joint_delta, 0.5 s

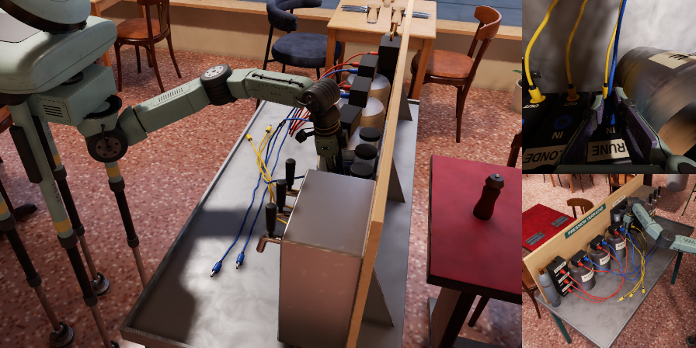R joints -41 107 83 68 -92 -96 -28, 876 83 169, 20 12 -97, -2 99 12, 15. Torso joints 570. Base. Camera 978 -901 922, -24 75 -62, 95 30 0

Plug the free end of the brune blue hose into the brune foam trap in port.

R505499501492504504503485 B500500500
